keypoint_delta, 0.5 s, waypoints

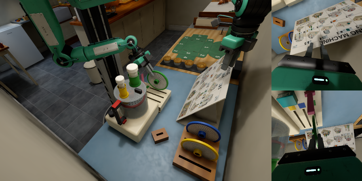R 38 454 598, 48 81 -33, 56 1 83, 8. L 323 323 430, 0 100 0, 89 0 46, 26. Base. Camera 628, -9 69 72, 99 13 0

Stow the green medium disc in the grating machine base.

R514514519491495488483500475 L500500500 B500500500
